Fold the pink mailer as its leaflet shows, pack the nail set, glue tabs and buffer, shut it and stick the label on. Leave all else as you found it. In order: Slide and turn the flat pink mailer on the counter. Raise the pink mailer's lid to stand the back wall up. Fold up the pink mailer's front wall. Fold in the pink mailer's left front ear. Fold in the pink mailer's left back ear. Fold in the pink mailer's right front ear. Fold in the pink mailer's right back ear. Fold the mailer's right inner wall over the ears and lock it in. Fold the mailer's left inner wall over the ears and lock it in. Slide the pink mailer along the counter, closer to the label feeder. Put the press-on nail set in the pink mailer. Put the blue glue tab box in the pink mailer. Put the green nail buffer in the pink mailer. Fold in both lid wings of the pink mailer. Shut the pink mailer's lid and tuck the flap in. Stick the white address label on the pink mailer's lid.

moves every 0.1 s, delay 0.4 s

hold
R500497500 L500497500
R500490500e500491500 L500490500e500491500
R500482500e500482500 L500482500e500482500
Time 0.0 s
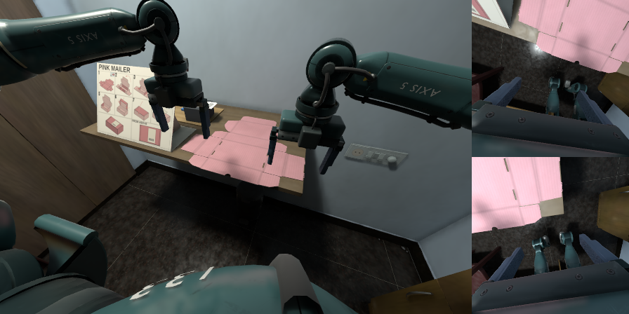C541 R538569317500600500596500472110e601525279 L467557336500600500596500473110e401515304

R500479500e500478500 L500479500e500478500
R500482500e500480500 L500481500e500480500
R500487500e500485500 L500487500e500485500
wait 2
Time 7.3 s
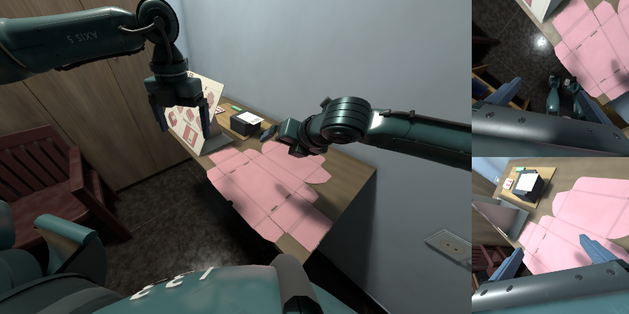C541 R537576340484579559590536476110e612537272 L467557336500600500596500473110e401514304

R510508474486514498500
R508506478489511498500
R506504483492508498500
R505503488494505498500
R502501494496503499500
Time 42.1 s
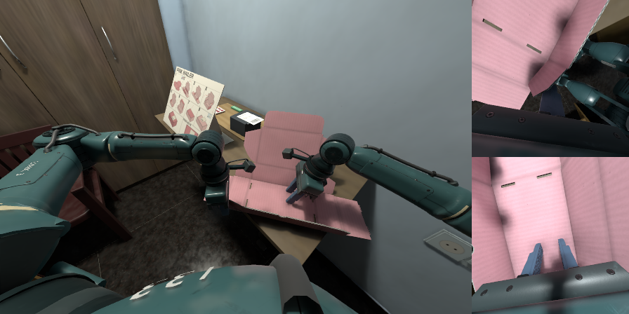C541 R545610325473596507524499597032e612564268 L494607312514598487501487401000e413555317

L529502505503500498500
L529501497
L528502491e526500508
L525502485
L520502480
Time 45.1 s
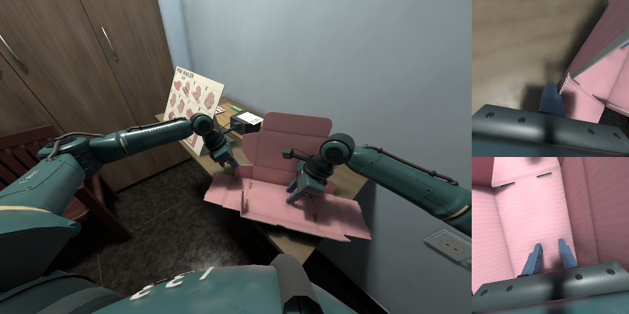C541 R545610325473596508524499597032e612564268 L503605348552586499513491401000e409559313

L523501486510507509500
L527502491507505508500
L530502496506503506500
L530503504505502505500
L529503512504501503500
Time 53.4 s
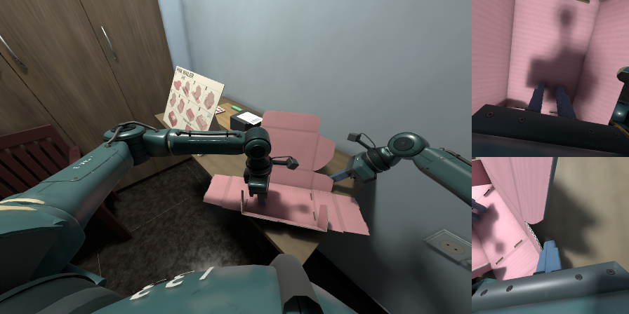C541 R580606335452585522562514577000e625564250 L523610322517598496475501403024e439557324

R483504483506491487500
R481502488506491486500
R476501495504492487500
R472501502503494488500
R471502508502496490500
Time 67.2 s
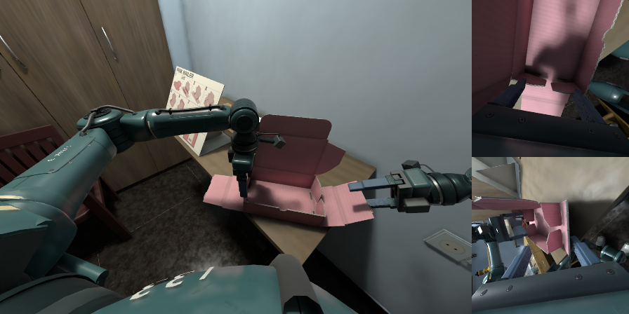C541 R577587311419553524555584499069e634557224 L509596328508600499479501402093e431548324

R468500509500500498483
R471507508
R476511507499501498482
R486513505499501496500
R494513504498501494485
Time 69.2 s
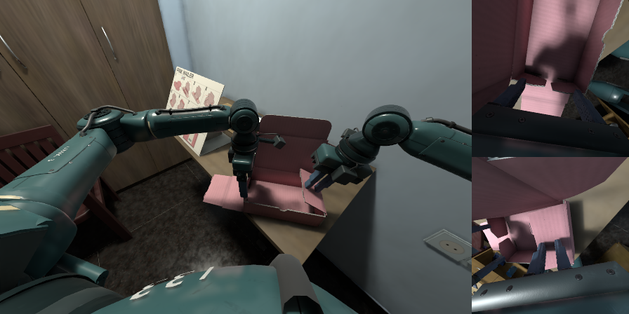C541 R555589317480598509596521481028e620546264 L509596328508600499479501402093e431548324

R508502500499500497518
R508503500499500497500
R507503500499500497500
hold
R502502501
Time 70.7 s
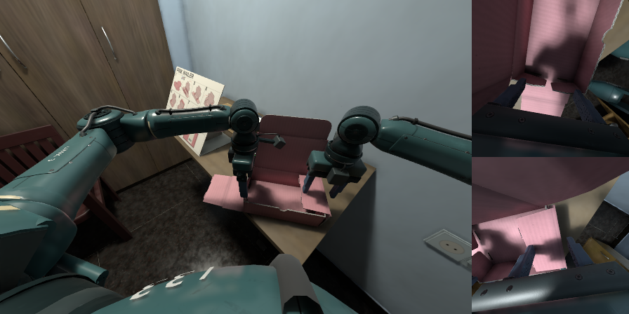C541 R560596317498600501598502479058e617547267 L509596328508600499479501402093e431548324

R505516500498500491500
R507516500498500492490
R506510500499500497488
R504506500500500501490
R504505500500500503490
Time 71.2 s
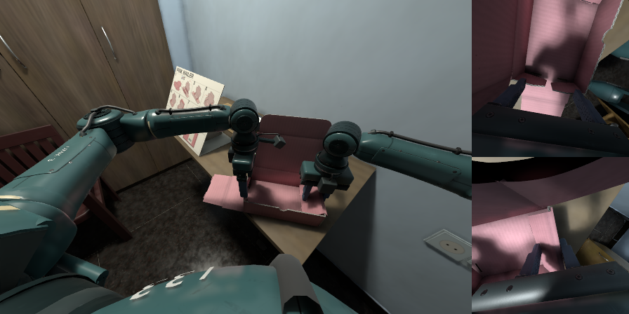C541 R560605317507600499598493479036e614548271 L509596328508600499479501402093e431548324

R504505500500500503490
R505505500500500505490
R505504500501500506490
R504504500500500503491
R503504500500500500493
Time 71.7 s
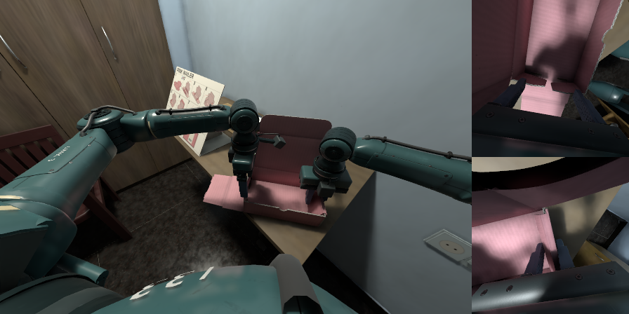C541 R562607317507600499598493479022e615549269 L509596328508600499479501402093e431548324

R503504500499500499494
R502504501499499499495
R502504501499499499495
R501504501500500500495
hold
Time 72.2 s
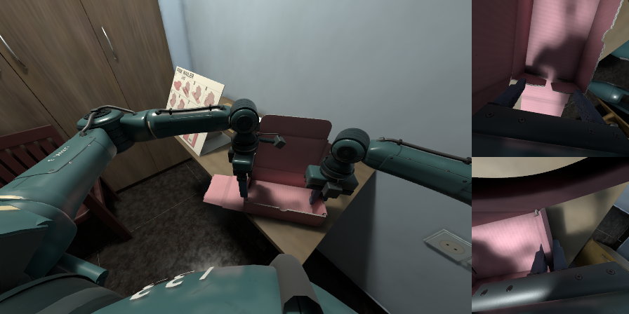C541 R563607317499600501598501479010e618550266 L509596328508600499479501402093e431548324

hold
R501507501
R501511501
R501514501
R501518501
R501520500
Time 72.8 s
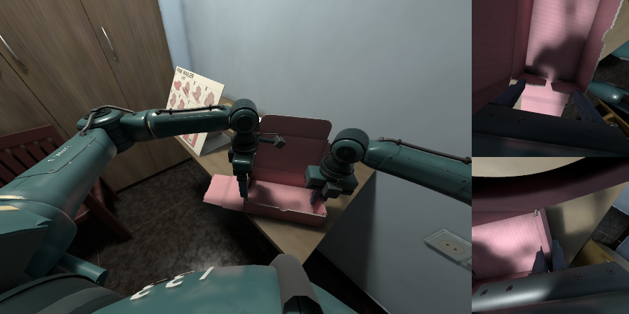C541 R563607317501600501598500479009e618550266 L509596328508600499479501402093e431548324

R501520500
R501518500
hold
hold
hold
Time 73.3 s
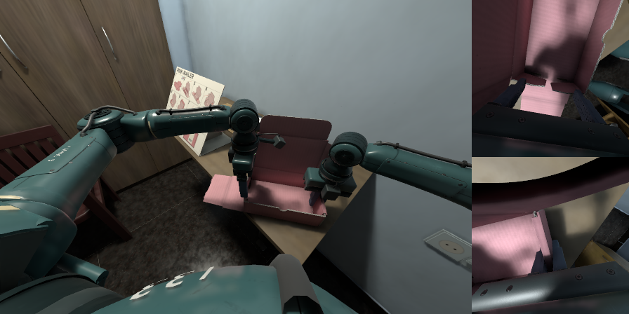C541 R563610318501600502598500479010e618552266 L510596328508600499479500402093e431548324

L494499499500499498495
L489485497501497495490
L485480498502492493500
L483486499501488494500
L485494501499484497500
L487497502498482499505
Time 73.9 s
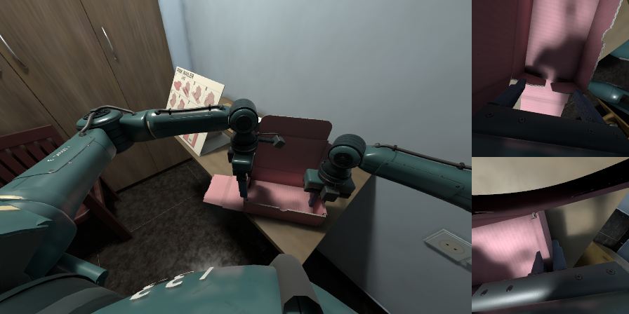C541 R563610317501600502598500479009e618552266 L508594327510599499480501402086e427548323

L488499503497482500500
L488501503497482500505
L489502504496483498500
L489503504495483496500
L489504504494483495500e479502489
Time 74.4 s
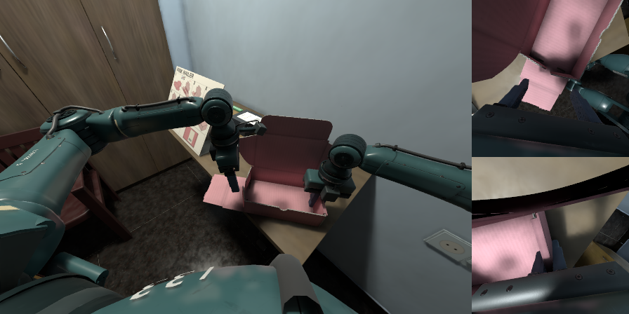C541 R563610317501600502598500479009e618552266 L499588327517598503506502400087e416547319

L489505504494484494504e480500488
L490505505493485492500
L490506505493486491500
L490506506493486490500
L490506505493486490504
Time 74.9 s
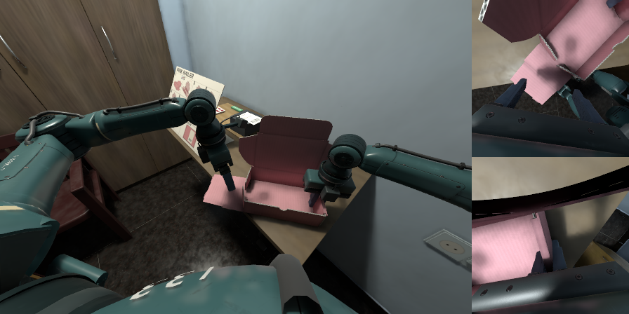C541 R563610317501600502598500479009e618552266 L493589328523597501538492408094e407548314

L491506505493487490500
L491507505493487490500
L491507505492487490500
L492506504491488489500
L494505504490489489500
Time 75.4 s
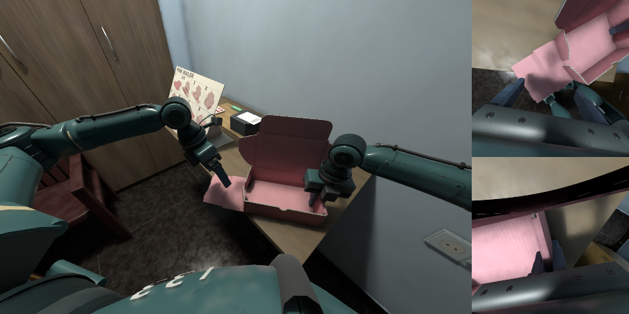C541 R563610317501600502598500479009e618552266 L487592330540591497558472423098e395550304

L494506503489490489500
L495506502489490489500
L495505502489491489500
L495504502488491489500
L495505502488491489500
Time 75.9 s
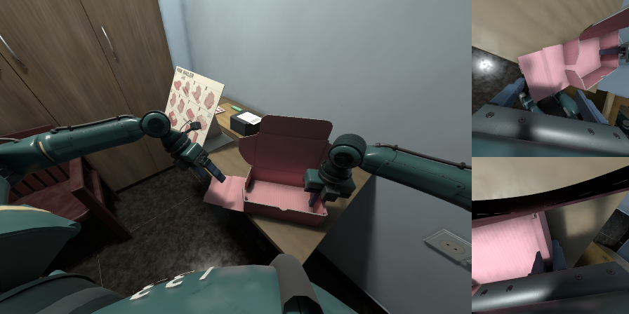C541 R563610317501600502598500479009e618552266 L483595332559580494565448444098e386552295

L496505502489492489500
L497504501491493491500
L497503501494495494500
L499502501496498497500
hold
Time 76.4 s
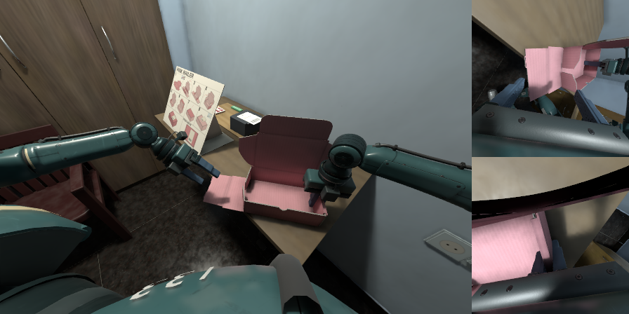C541 R563610317501600502598500479009e618552266 L479597332576564490559426469098e382552288

hold
L501501501500500500500
hold
L502501501
L509506499
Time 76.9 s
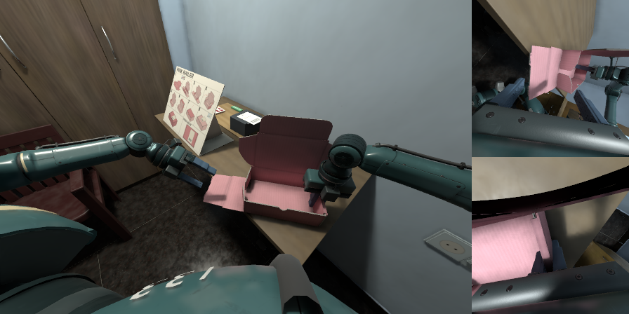C541 R563610317501600502598500479009e618552266 L478598332582557490554419478098e381552287

L517511497
L520514496
L519512497
L517498497
L514484498500500500495
L512474499500500497500e502494504
L513472499499501495487e502495504
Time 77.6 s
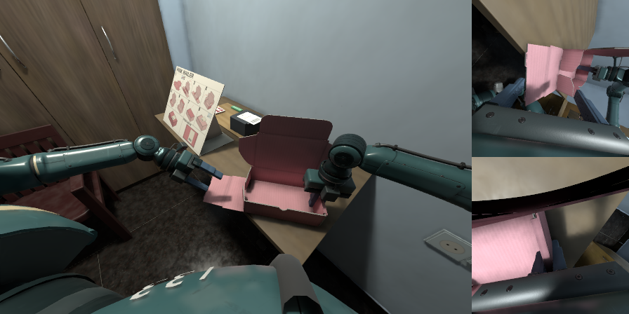C541 R563610317501600502598500479009e618552266 L485602330581557490554419478099e384556290

L513476499e503497505
L512481499499500499482e504497506
L515482499
L520482498500500501482
L526485497500500502500
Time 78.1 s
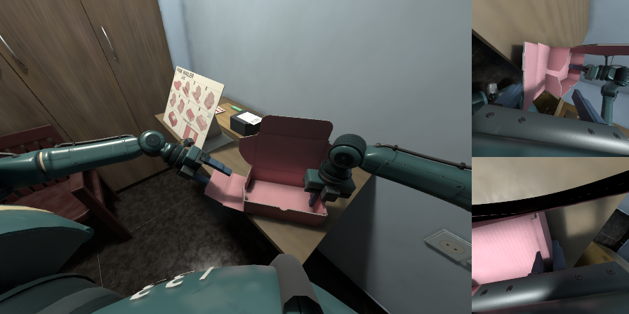C541 R563610317500600502598500479009e618552266 L492592329584554489551417478082e386554293

L530489496500500503484
L533495495
L534501494501500502483
L531507495
L525511497500499502481e520501516
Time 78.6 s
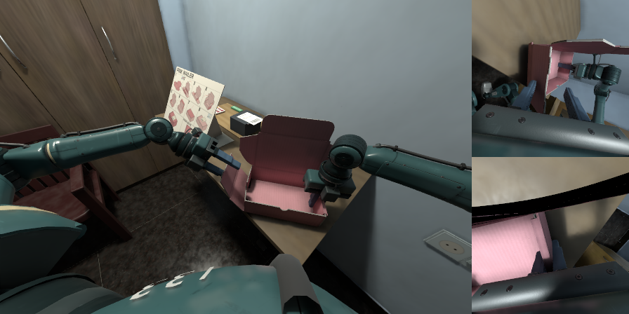C541 R563611317500600502598500479009e618552266 L502583327583555489552418479051e392554301

L515513499500499504500
L507513501501499507486
L503511501502499510500
L502510501502499513500
L502508502502499516500
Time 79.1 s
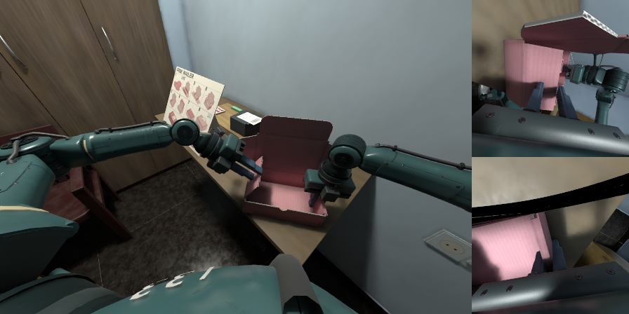C541 R563610317501600502598500479009e618552266 L517584324580559490556420478017e402555310

L502507502501498518500
L501505503501498519500
L500504503502498519500
L499503503502498519500
L499503504502498519509
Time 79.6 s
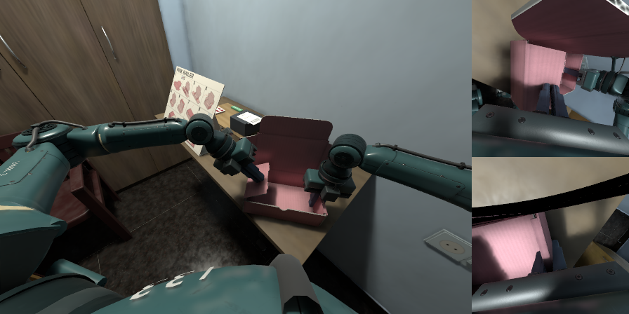C541 R563610317501600502598500479009e618552266 L519588324565576495573436477006e411549317

Re499505500 L498503504501499519500e530481510
L497503504500499518521
L496502504500499518500
L495501504500500518518
L494501504500500514500
